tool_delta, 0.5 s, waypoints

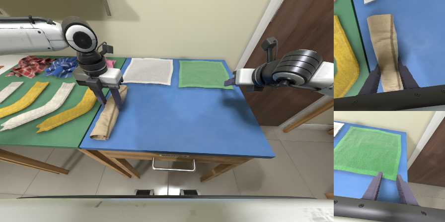R 297 326 417, 3 71 70, 100 0 -4, 41. L -223 357 308, -7 100 0, 100 7 -6, 46. Base. Head 0 52. Camera 1178, 0 78 62, 100 0 0

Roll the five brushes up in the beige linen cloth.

R500500500 L500500500500500500515 B500500500 E501500
